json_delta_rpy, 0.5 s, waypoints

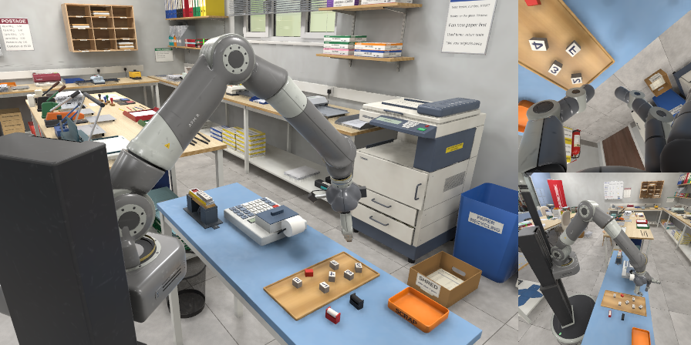R 551 -421 121, 23 -15 -96, 96 19 20, 31, tips 0 -28 176, 30 125 157, 0 26 178, -30 125 157. Base. Camera -474 -505 694, 87 32 -36, 35 -94 0

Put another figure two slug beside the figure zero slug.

{"arm": {"position": {"x": -38.0, "y": -44.5, "z": -59.8}, "rotation": {"roll": 9.1, "pitch": 11.5, "yaw": 6.4}, "thumb": {"thumb_x": 0.0, "thumb_y": 0.3, "thumb_z": -0.1}, "index": {"index_x": 0.0, "index_y": 0.8, "index_z": -0.3}, "middle": {"middle_x": 0.0, "middle_y": -0.8, "middle_z": -0.2}}}
